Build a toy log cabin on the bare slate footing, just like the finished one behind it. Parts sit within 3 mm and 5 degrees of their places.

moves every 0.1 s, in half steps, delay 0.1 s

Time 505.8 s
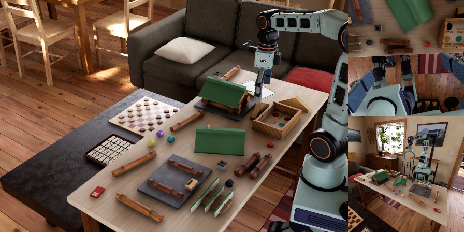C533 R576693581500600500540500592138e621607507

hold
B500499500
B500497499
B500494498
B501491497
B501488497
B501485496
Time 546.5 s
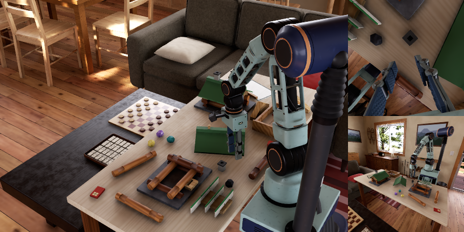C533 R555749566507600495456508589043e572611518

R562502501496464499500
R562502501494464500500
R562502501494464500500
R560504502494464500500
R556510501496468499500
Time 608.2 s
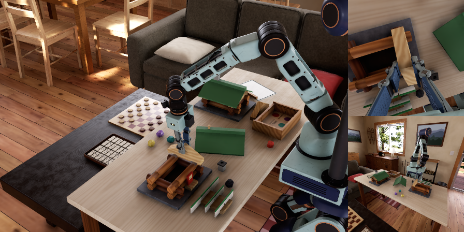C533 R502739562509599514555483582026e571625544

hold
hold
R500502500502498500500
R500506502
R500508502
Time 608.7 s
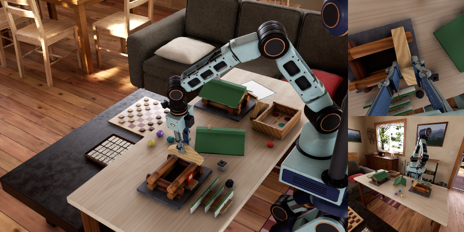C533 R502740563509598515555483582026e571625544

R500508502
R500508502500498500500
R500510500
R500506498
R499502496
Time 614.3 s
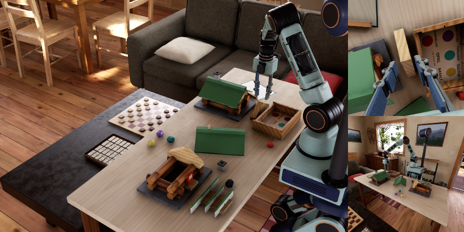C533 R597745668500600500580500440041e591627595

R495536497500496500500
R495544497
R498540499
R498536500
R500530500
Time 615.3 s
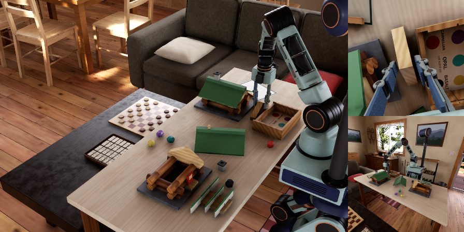C533 R596758668500600500581500442038e589632600

hold
hold
hold
hold
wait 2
R500476500
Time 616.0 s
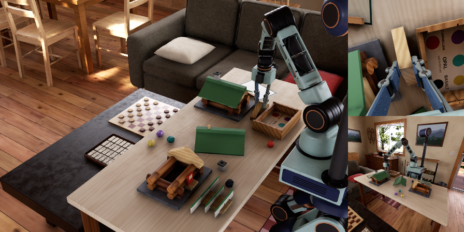C533 R596758668500600500581500442026e589632600

R498446500
R495418495500498500500
R488406486498496500500
R471414466498488500500
R453428444499480502500
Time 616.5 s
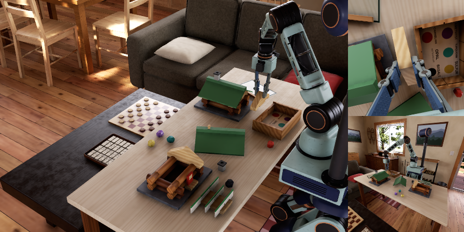C533 R591736663500600500585500447026e593623589

R441442430499476502500
R439446427496474501500
R437454427494474501500
R434462424495472503500
R433476420497472503500
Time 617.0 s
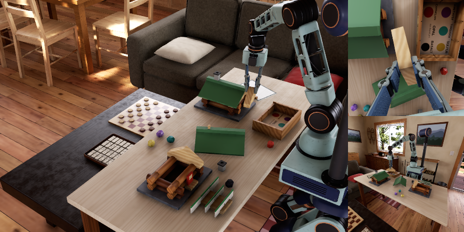C533 R574723642498600498595501470026e600613571

R431488420499472502500
R429496421497472503500
R428498417497470503500
R430498416497470505500
R430498416497470505500
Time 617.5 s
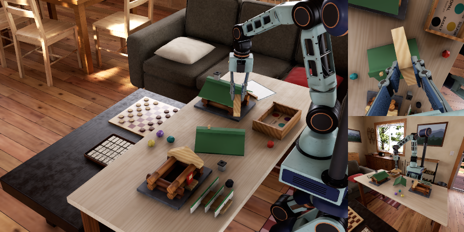C533 R557722622497600496600503494026e605610562

R430498418497472505500
R428500419497472503500
R428498417497470505500
R430498418497472505500
R430498418499472504500
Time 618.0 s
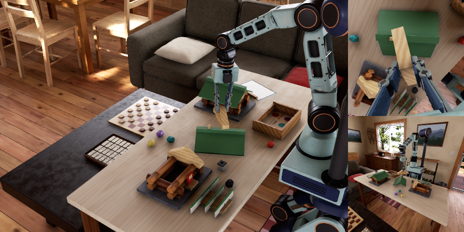C533 R537722598495600493597506523026e604610558

R428498419499470504500
R428498419498470507500
R430498418498472507500
R428498417500472506500
R430498416499472504500e463510482
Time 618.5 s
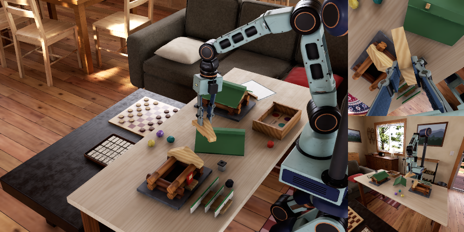C533 R517721575493599491587511549026e597612555

R428498417499470504500e460512481
R431500420500470506500e461514483
R428502419500470506500
R428508417498472507500
R433526422500474506500
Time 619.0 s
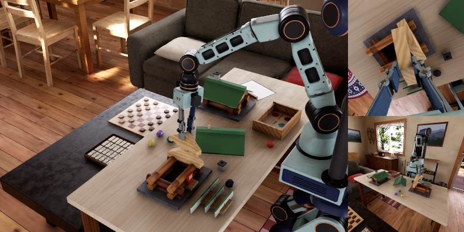C533 R500722555492599488572514568026e585616550

R439544429500476506500
R442554434500476506500
R448556441500478506500
R465548459499486504500
R480540478499492504500
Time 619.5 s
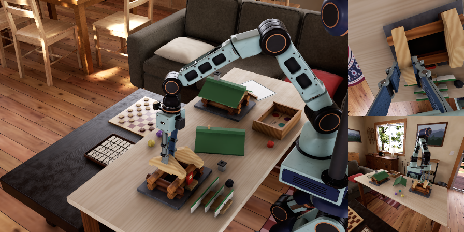C533 R486735538491599487556516581026e570625546

R492522494
hold
hold
hold
R500500502
R500504502
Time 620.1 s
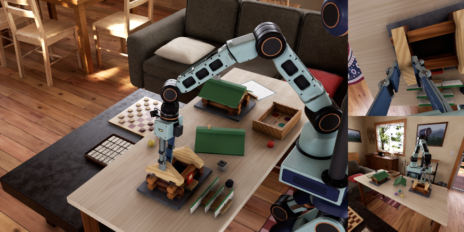C533 R485738537490598486555517582026e569626546

R500510500
R498512500
R498510500500498500500
R500510500
R500510500
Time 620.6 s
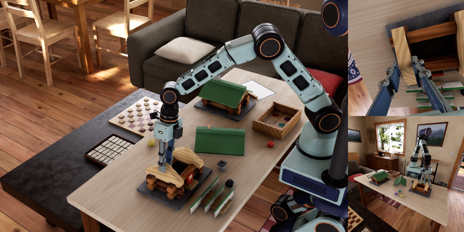C533 R485741537490599486554517582026e568627547

R502508501
hold
R500502500505500497500
R497502497511500493500
R497504495511500493500
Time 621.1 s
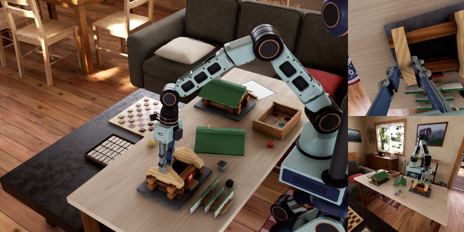C533 R485743537493599491554511583026e566629545

R497502495511500493500
R497500497511500493500
R497500495509500494500
R497504495509500496500
R497508497507500496500
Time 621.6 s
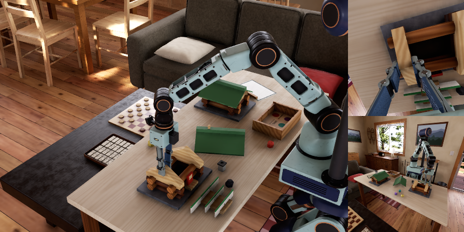C533 R484743536498600499555502584026e563632540

R500506498505500497500
R500504500
hold
hold
R500500500
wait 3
R500500500500500500514
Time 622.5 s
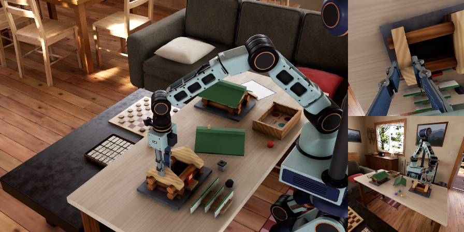C533 R484744535500600501555499584026e562633538

hold
hold
hold
hold
hold
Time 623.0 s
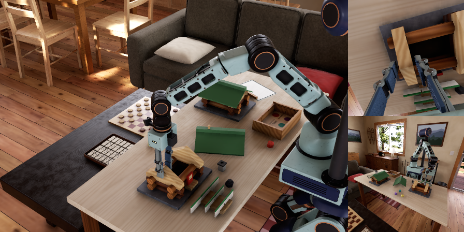C533 R484744535500600501555499584041e562633538

R500476500
R505452505
R524442529500496500500
R543450555500492500500
R556470575498488500500
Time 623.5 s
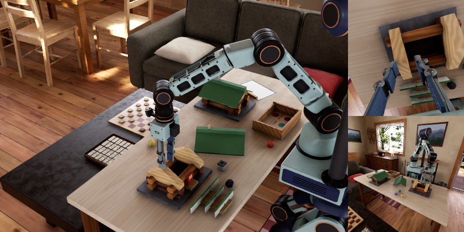C533 R488733542499600501552499585041e569627542

R566490585500486498500
R569500588500486498500
R567500586500486498500
R570502590500486498500
R570502590501486498500
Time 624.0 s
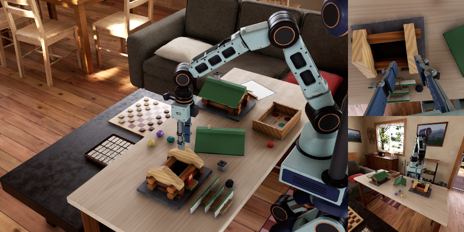C533 R506732565500600500540500591041e582618552

R567506586502488500500
R569510586500488500500
R569516586500486498500
R567520588501486498500
R567522586501486498500
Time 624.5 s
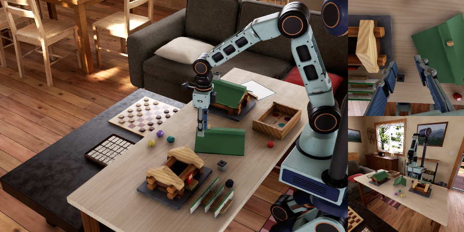C533 R525735589500600500528500596041e591614559

R564522585500486500500
R566522585500488500500
R563522581502488500500
R548518562502490500500
R533512541501494498500
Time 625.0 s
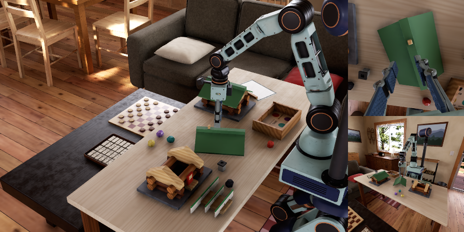C533 R542741611499600500517500599041e594615567

R515506521501496498500
hold
R500500500500500500500
hold
hold
R499516496
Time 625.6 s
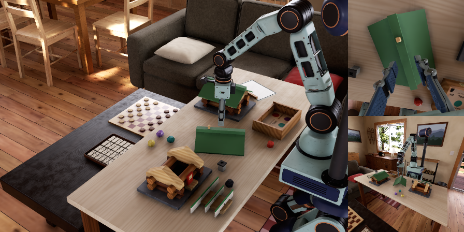C533 R543742613500600500516500599041e593615568

R500534494
R499540496
R500534498
R501530498
R500524498502498501500
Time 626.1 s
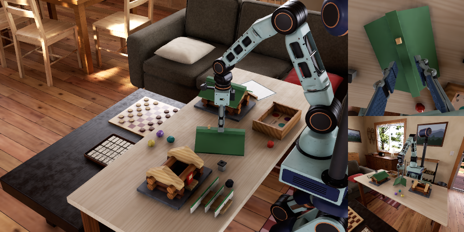C533 R543751612500600500516500599041e589617571

R500514500
R500504500500500500500
hold
hold
hold
R500500500500500500470
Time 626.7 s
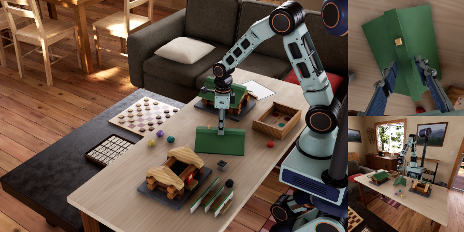C533 R543752612500600500515500599041e588618572

hold
hold
hold
hold
hold
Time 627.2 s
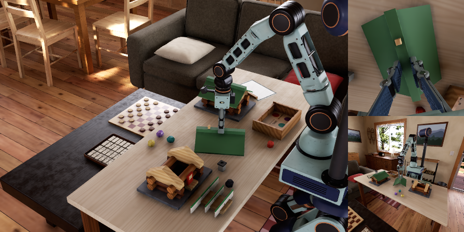C533 R543752612500600500515500599021e588618572

hold
hold
R500472500
R500444498
R495418489500508500500
R491414480500516500500
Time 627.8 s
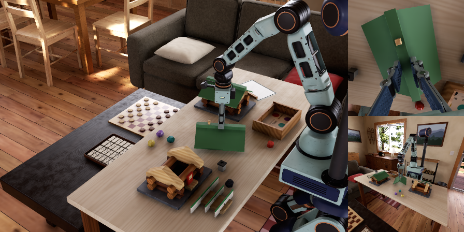C533 R542740610500600501519500598021e594614567

R487430466500526500500
R483452455500534500500
R479470450498538500500
R479474450498538500500
R481472449498538500500
